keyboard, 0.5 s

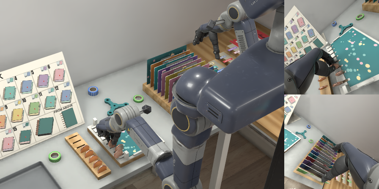R 267 922 1446, 0 100 0, -59 0 81, 96, tips 15 -12 123, 21 106 124, 4 106 125, -13 107 122, -28 104 102. L -72 1188 1224, 0 100 0, 59 0 -81, 0, tips 14 -40 124, 23 -55 125, 6 -54 125, -10 -42 56, -22 -42 51. Base. Camera 2049, 2 62 78, 100 -3 0

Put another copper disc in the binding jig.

L> d6 f3 w1
